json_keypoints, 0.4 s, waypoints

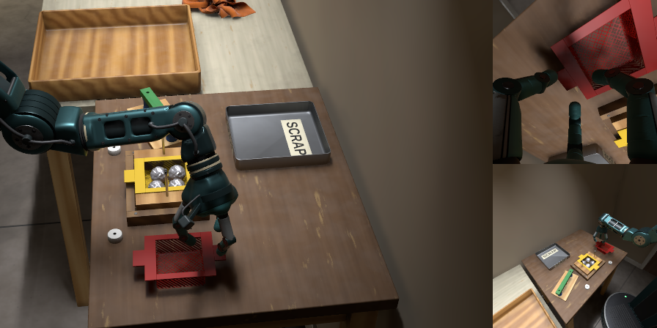R 239 -493 83, 0 0 -100, 52 86 0, 53, tips 0 -35 153, 30 17 153, -30 17 153. Base. Camera -622 -904 1061, 71 28 -64, 39 -92 2
{"arm": {"points": [238.2, -493.3, 203.1, 219.7, -524.3, 83.0, 257.3, -462.1, 83.2], "thumb": [0.0, -34.6, 152.7], "index": [30.0, 17.3, 152.6], "middle": [-30.1, 17.4, 152.7]}, "base": [0.0, 0.0, 0.000]}

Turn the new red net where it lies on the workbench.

{"arm": {"points": [237.8, -492.3, 166.6, 219.7, -523.5, 46.5, 256.6, -460.9, 46.7], "thumb": [0.0, -34.7, 152.6], "index": [30.1, 17.8, 152.7], "middle": [-29.8, 17.2, 152.8]}}
